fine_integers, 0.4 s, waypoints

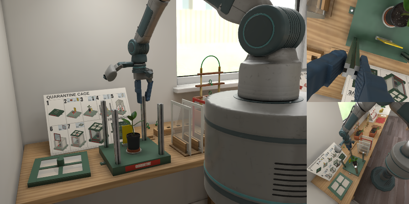R 519 384 234, 0 0 -100, -43 90 0, 19. Base. Camera -646 294 477, 98 3 -21, 2 -100 -3
51860,38407,23389,6893,-30649,74,1911,0,0,0

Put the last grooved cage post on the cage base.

51860,38402,23334,6902,-30614,-9,3325,47,-50,1
